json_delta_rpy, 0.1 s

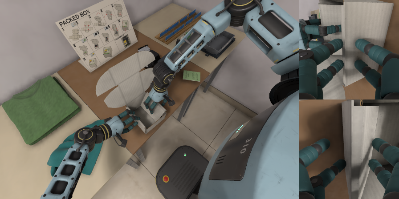R 422 -56 46, 2 16 -99, 9 98 17, 59, tips 19 -35 131, 19 40 131, -19 39 131, -19 -13 131. L 434 77 84, -8 -86 -50, 4 50 -87, 16, tips 19 16 131, 19 -16 131, -19 -16 131, -19 17 131. Base. Camera 209 185 654, 37 -35 -86, -72 -70 -2

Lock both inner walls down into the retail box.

{"right": {"position": {"x": -0.1, "y": -1.1, "z": -0.4}}, "left": {"grip": 0.01, "index": {"index_x": 0.0, "index_y": 1.4, "index_z": 0.6}}}
